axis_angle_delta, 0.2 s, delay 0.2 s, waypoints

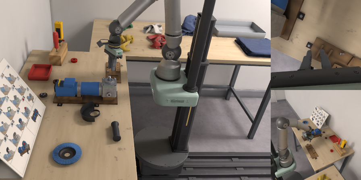R 391 114 93, 7 8 -99, 53 -85 -3, 22. Camera 418 1464 847, -11 -83 -55, -99 7 8

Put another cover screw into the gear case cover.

position: 0.2 -2.0 -1.0; rotation: -0.60 -0.13 0.79 31.1
